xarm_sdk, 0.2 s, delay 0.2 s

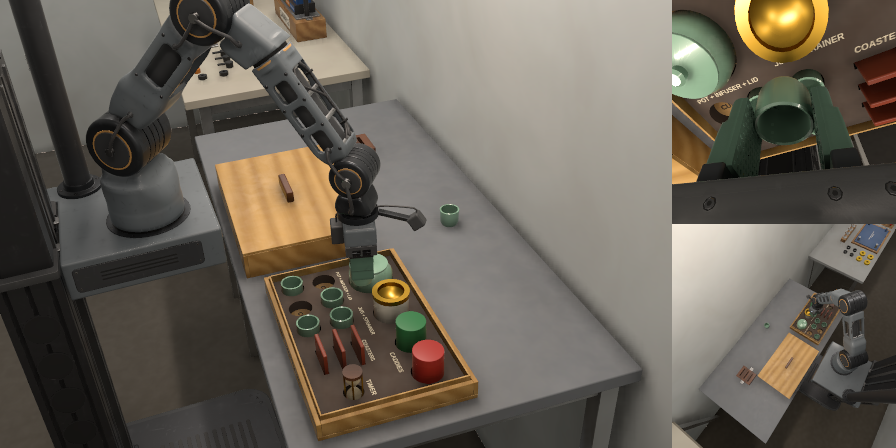R 393 -256 935, 0 0 -100, -27 -96 0, 40. Base. Camera 63 -1280 1725, 23 81 -55, 95 -32 -7
arm.set_servo_cartesian([393.4, -256.5, 935.3, -180.0, -0.2, -15.6])
arm.set_gripper_position(364)
base.move(0.0, 0.0, 0.0)

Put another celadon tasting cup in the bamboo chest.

arm.set_servo_cartesian([311.5, -214.4, 913.6, -180.0, 0.0, -5.7])
arm.set_gripper_position(340)
